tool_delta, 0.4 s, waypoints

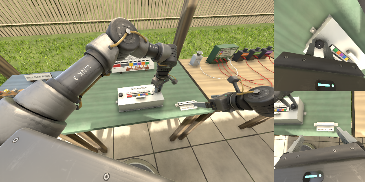R 351 418 299, -22 79 57, 93 0 37, 110. L 146 512 455, 0 100 0, -81 0 -59, 26. Base. Head 16 49. Camera 1454, 0 75 66, 100 0 0

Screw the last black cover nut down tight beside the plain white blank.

R500500500 L500499500500500402511 B500500500 E499500
